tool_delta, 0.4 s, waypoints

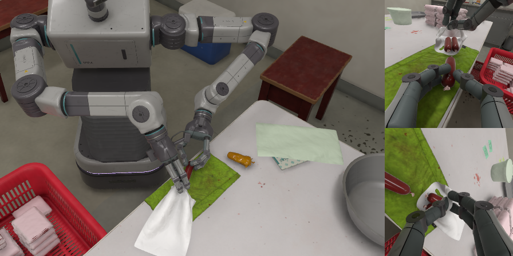R 8 860 586, 45 75 -48, 26 -62 -74, 0, tips 0 -3 146, 12 6 148, -12 6 147. L 36 913 706, -23 31 -92, -97 -6 22, 9, tips 0 15 145, 12 -5 144, -12 -18 147. Camera 948, 3 73 68, 100 -4 0

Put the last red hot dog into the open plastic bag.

R500500499500500500500t500515492i500488494m500488494 L527502512502508492491t500492497i500500500m500512496
